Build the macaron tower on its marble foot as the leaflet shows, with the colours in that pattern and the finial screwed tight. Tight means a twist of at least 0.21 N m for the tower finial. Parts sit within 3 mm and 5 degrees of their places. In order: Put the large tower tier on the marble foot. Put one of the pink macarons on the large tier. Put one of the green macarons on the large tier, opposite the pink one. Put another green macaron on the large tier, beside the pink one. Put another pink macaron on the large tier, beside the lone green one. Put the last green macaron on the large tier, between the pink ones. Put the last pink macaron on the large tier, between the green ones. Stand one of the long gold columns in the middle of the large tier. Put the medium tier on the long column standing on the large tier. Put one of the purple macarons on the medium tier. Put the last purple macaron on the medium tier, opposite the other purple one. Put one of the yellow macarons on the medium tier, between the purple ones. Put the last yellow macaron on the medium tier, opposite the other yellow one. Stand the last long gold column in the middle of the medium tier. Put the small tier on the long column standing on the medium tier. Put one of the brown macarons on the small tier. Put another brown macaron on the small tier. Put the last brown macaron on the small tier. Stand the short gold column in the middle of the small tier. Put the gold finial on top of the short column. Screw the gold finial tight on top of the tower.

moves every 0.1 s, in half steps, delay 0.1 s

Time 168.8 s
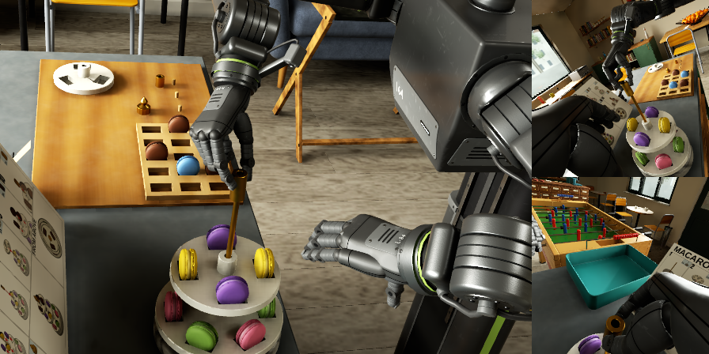C535 R510632435537587467434500425007t512524605i513551606m506537556r492535550l482534545e504599543 L544628394496593536579525444081t513510603i518411604m503410605r489410602l476412586e629621378

R502492502
hold
hold
hold
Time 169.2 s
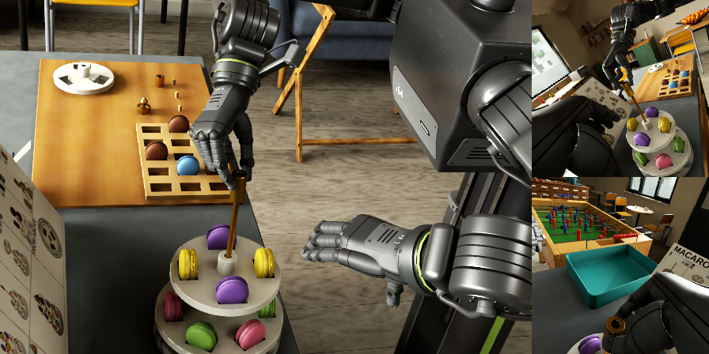C535 R510631435537587468434500425007t512524605i513551606m506537556r492535550l482534545e504599543 L544628394496593536579525444081t513510603i518411604m503410605r489410602l476412586e629621378

hold
hold
R504496502
R506494500t502507498i501493498
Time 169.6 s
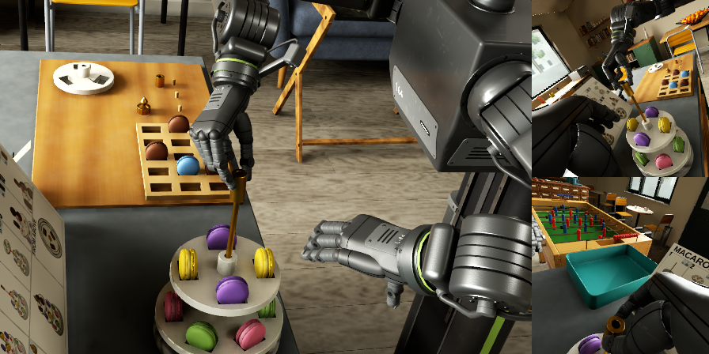C535 R509631435537587468434500425007t512524605i513551606m506537556r492535550l482534545e504599543 L544628394496593536579525444081t513510603i518411604m503410605r489410602l476412586e629621378

R506498500
R504504502
R502510502
hold
